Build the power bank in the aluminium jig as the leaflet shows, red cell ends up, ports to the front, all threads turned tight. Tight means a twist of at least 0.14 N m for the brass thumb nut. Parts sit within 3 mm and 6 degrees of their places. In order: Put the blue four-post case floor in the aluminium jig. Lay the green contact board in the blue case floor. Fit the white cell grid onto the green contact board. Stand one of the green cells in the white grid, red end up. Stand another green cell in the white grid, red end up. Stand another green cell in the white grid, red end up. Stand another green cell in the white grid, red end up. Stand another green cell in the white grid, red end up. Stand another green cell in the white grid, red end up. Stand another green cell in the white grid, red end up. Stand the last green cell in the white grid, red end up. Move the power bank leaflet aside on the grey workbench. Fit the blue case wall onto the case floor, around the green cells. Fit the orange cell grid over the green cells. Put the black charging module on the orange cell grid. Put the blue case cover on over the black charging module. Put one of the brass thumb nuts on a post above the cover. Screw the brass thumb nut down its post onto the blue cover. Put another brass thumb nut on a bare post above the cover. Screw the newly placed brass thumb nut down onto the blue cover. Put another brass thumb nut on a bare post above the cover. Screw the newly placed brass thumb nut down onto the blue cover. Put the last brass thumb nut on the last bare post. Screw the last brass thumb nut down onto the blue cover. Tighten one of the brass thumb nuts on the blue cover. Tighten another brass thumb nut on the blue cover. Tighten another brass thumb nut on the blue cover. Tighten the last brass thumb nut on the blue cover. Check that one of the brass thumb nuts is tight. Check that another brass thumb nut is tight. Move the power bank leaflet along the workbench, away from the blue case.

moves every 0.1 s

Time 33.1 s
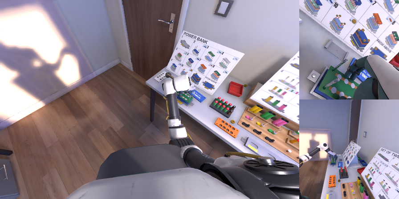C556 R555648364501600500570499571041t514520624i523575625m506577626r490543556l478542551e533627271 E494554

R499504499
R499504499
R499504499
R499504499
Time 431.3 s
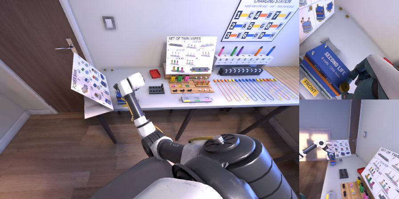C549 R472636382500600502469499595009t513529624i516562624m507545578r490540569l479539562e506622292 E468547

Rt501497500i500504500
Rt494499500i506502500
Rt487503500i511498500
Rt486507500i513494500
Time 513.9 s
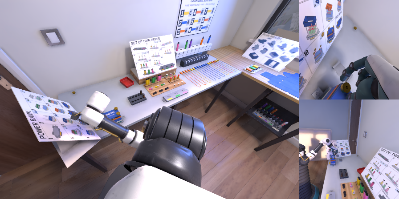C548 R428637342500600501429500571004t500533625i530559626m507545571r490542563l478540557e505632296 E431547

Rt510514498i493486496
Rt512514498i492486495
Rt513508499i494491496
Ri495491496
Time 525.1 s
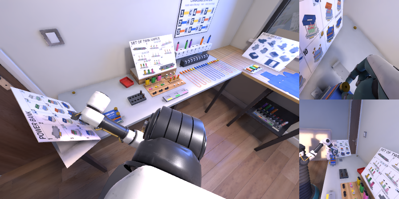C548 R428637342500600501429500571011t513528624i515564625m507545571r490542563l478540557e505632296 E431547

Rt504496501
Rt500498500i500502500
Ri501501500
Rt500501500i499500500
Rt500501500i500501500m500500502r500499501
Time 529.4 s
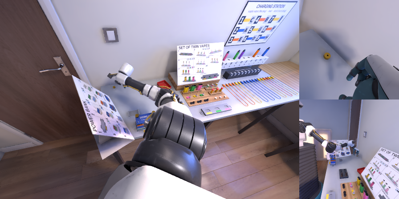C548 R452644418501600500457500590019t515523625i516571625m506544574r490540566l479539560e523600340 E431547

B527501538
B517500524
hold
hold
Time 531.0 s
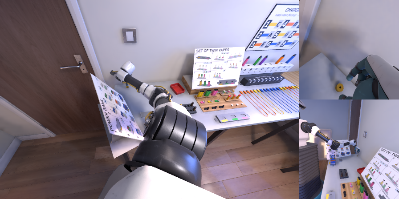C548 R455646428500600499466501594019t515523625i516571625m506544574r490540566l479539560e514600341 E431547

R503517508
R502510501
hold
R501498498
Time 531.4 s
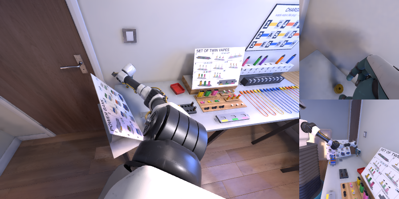C548 R456652431500600499467501595019t515523625i516571625m506544574r490540566l479539560e510601340 E431547

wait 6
R501497499
hold
hold
hold
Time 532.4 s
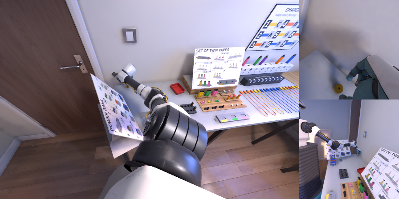C548 R456651431500600500467500595019t515523625i516571625m506544574r490540566l479539560e510601340 E431547

R498506498
R497513497
R497516497
R499513498
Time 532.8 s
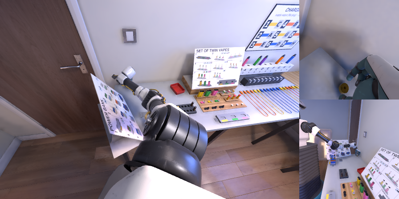C548 R455656431500600500467500595019t515523625i516571625m506544574r490540566l479539560e507603339 E431547

R500507498
hold
Ri499500500
Rt500507500i499495500
Rt500506500
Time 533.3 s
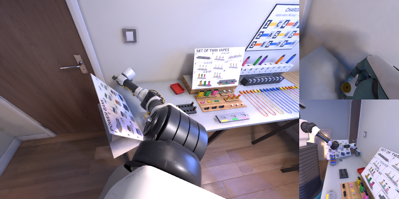C548 R455658431500600500467500595018t515524625i515570626m506544574r490540566l479539560e506603339 E431547

Rt500506500i500495500
Rt500505500i501494500
Rt500505500i501494500
Rt500505500i501494500
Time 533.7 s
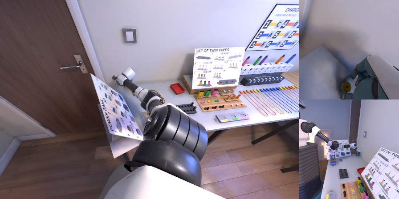C548 R455658431500600500467500595009t515530625i516565626m506543574r490540566l479539560e506603339 E431547

Rt500504499i500495499
Rt501509497i501490497m500500498r500500498l500500498
Rt501514495i502485495m501500497r500500497
Rt501515495i502485495l501500497
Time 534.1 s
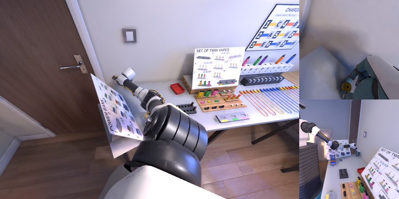C548 R455658431500600500467500595007t515532624i516563626m506544572r490540564l479539558e506603339 E431547

Rt501514496i502487496m500500497r500500497l501501497
Rt500509498i501491498m500500497r500500497
Rt500507498i501492498m500500497l500500498
Rm500500497r500500497l500500498
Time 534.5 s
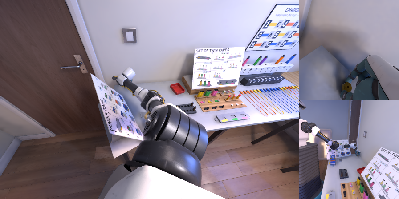C548 R455658431500600500467500595007t515531625i515563626m507544568r490540561l479540555e506603339 E431547

Rt501508498m500500497
Rr500501498l500501498
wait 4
Rt500504499i500496499
Rt500501500i500500501
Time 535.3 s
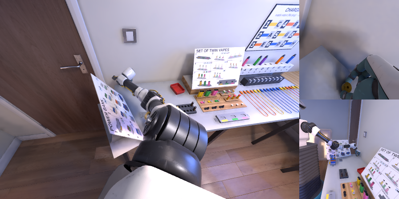C548 R455658431500600500467500595008t515531625i515563626m507544566r490541558l479541553e506603339 E431547

Rt500498500i500502500
R501499499t500496500i500504500
Rt500492500i500508499m500500502r500500502l500500502
Rt500493499i499509499r500498503l500499504
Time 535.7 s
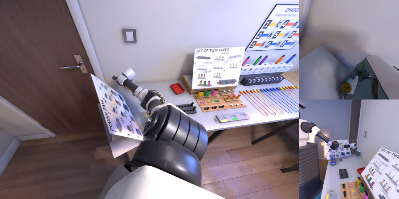C548 R455658431500600500467500595011t515528625i516564626m507544566r490541558l479541553e505603339 E431547

Rt500496499i499509499m500500502r500498503
Rt500498500m500500506r500498503l500500503
R501490498t501500500r500500502l500500502
R501477498t501505500i501498500m500500505r500501504l501499503
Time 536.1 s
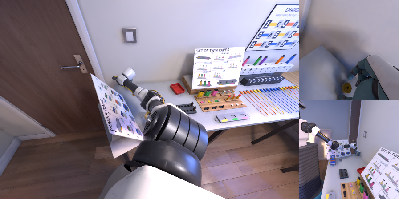C548 R455658431500600500467501595022t515522624i515574625m507543572r490539563l478540557e506603339 E431547

R501473499t501511498i501491499m500500499r500502501l501500500
Rt501515497i502485498m500500497r500501498l501500498
R500495498500501501500t500498501i500502501m500500501r500500501l500500501
Rt499492502i499504502
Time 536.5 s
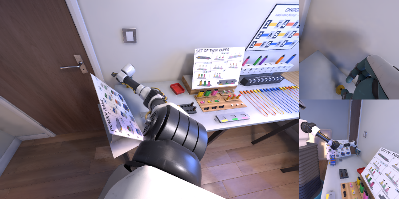C548 R455652431500600500468500595005t516534622i516564624m507543571r491540563l479539557e509602340 E431547

Rm500500502l500500502
R501497499m500500501l500500501
Rt500498500
hold
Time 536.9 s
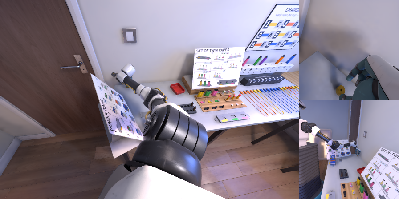C548 R455652431499600500468500595018t515524625i515570626m507543574r491540566l479539560e509602340 E431547

hold
hold
R501506498
R502514498500499499500
R501516498
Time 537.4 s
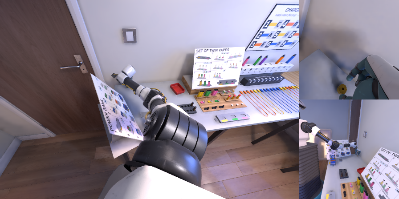C548 R455654431500600500468500595018t515523625i515570626m507543574r491540566l479539560e508602340 E431547

R500512499
R500507498
hold
hold
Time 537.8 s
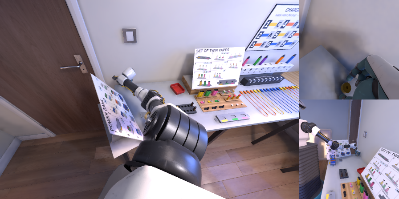C548 R455658431500600500467500595018t515523625i515570626m507543574r491540566l479539560e506603339 E431547

Rt500506500i500493500
hold
Ri500492500
Rt500505500i501491499
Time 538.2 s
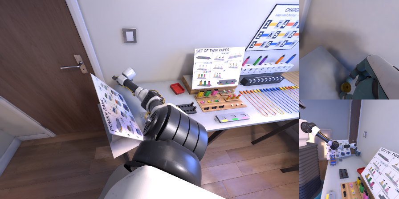C548 R455658431500600500467500595011t515529625i515565626m507543574r491540566l479539560e506603339 E431547

Rt500504500i501491499
Rt500501500i501495499
Rt501507498i502491497m500500499r500500499l500500499
Rt501513496i502486495m500500497r500500497l500500497
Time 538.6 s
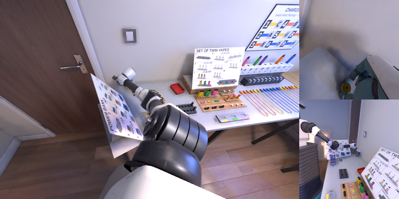C548 R455658431500600500467500595009t515529625i515562626m507543574r491540566l479539560e506603339 E431547

R501499498t501516495i502484495l501500497
Rt502516495i502485495m500500497r500500497
Rm500500497r500500497l501501498
Rm500500497l501500498
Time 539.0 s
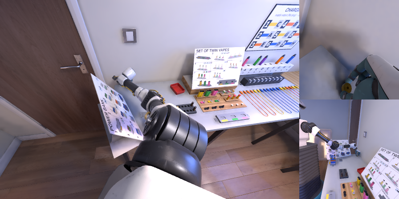C548 R455658431500600500467500595007t515531624i515561626m507544570r491540562l479539556e506603339 E431547

Rm500500497r500500497l500500498
Rm500500497r499500497l500500498
R498492495
R492481488m500500497r500501498l500501498
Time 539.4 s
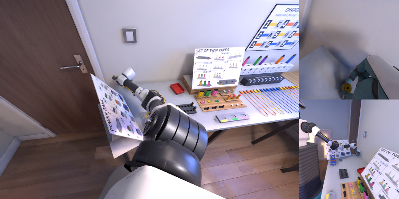C548 R455657430500600500467500595007t515531624i515561626m507544566r490540558l479540553e506603339 E431547

R485468481t501512496i502487496m500500497r500501498l500501498
R481460475t501508498i502491498
R479456472t501510497i502490497m500501498r500501499l500501499
R478455472t501511497i502488496r500502499l500501499
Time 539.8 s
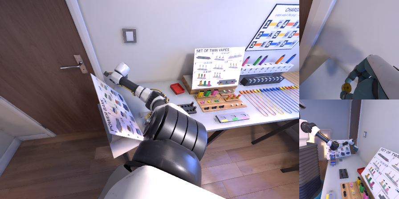C548 R448644421500600500467500595008t515530624i516561626m507544564r490541557l478541552e511603339 E431547

R477455473t501513497i501486496
R477455473t502514496i502485495
R479459475t501515496r499501500
R484467479
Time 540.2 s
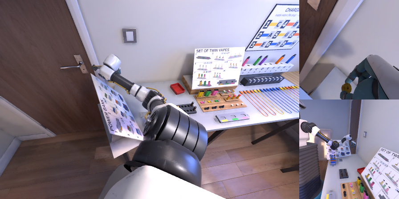C548 R438625410500600500468500595008t515530624i516561626m507545563r490543556l478542551e508603339 E431547

R489477486
R495488493t501511497i501490497
R499496498500500500500t502507498i501493498
R501498499m499500501r500500501l500500501
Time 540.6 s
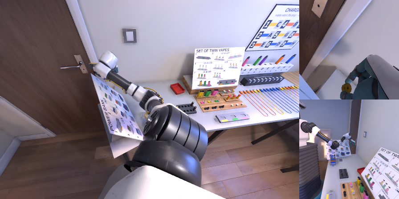C548 R436621408500600500468500595008t515530624i516561626m507545563r490543556l478542551e504603339 E431547

Ri501493498
Rm500500502
B495502493
B485507479
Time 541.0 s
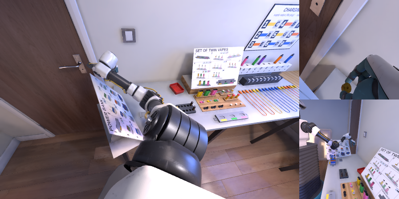C548 R436622407501600500468500595008t516530624i516561626m507545565r490543557l478542552e504603338 E431547

B474512464
B464517452
B456521441
B450525432
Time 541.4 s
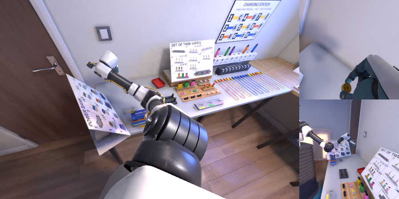C548 R437621407500600500467500595008t516530624i516561626m507545565r490543557l478542552e507603338 E431547

B448527427
B447527425
B448526427
B452525432
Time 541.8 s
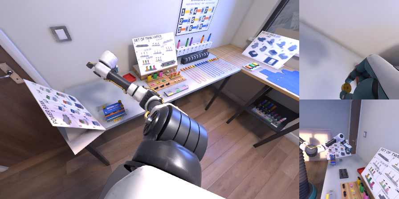C548 R435621407500600500467500595008t516530624i516561626m507545565r490543557l478542552e499603341 E431547

B457522439
B464518449
B473513462
B484508477
